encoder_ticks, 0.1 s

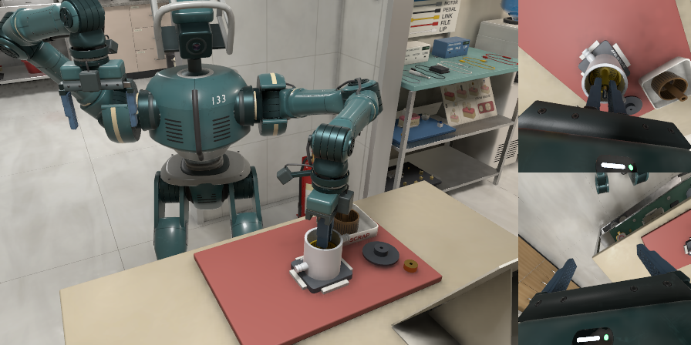R joints 154 33 -120 91 -39 101 -131, 379 -174 304, 0 0 -100, 0 100 0, 110. L joints 112 36 -107 69 -72 93 -91, 562 258 110, 0 0 -100, -85 53 0, 13. Torso joints 286. Base. Camera 1231 71 642, -87 8 -49, 9 100 -1
3802,2425,683,3085,1599,3198,553,110,3325,2457,830,2832,1230,3107,1012,13,286,0,0,2048

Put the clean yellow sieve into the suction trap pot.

3802,2425,683,3084,1599,3198,552,110,3314,2462,828,2841,1224,3094,1015,0,286,0,0,2048
